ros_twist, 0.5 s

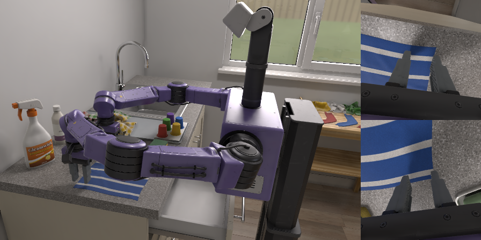R 588 -54 944, 0 0 -100, 100 -2 0, 36. L 593 152 945, 0 0 -100, 100 -2 0, 36. Base. Camera 102 903 1555, 18 -90 -41, -98 -21 4

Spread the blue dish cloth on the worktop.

right_twist: {linear: {x: 0.000, y: 0.000, z: -0.012}, angular: {x: 0.00, y: 0.00, z: 0.00}}
right_gripper: {position: 0.036}
left_twist: {linear: {x: 0.000, y: 0.000, z: -0.013}, angular: {x: 0.00, y: 0.00, z: 0.00}}
left_gripper: {position: 0.036}
cmd_vel: {linear: {x: 0.000, y: 0.000}, angular: {z: 0.000}}
